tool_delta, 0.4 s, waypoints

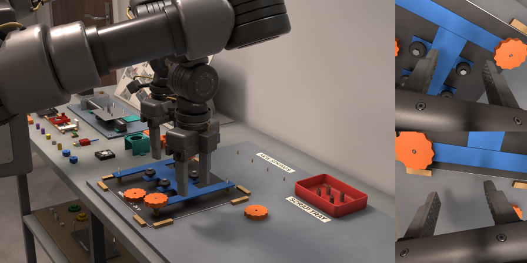R -11 512 1060, 0 100 0, 61 0 80, 58. L -69 511 1233, 1 100 0, 69 0 72, 58. Camera 1456, 0 36 93, 100 1 0

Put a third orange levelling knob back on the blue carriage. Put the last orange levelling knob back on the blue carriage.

R428555500499500430500 L488415500501500411501
